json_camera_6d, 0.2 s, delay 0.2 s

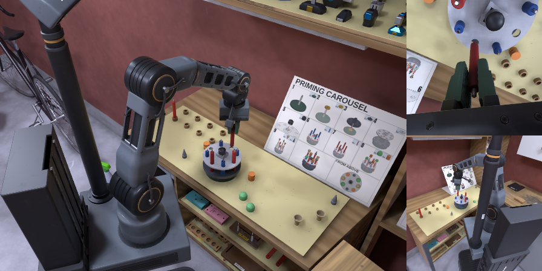R 101 -26 1196, 1 77 64, -100 -1 3, 13. Base. Camera 922, -2 -77 -64
{"arm": {"position": [0.101, -0.026, 1.196], "rotation": [-0.029, 0.640, -0.768, -0.999, -0.009, 0.031], "gripper": 0.013}, "base": [0.000, 0.000, 0.000]}

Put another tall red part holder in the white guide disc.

{"arm": {"position": [0.100, -0.020, 1.201], "rotation": [-0.029, 0.636, -0.771, -0.999, -0.004, 0.035], "gripper": 0.000}, "base": [0.000, 0.000, 0.000]}
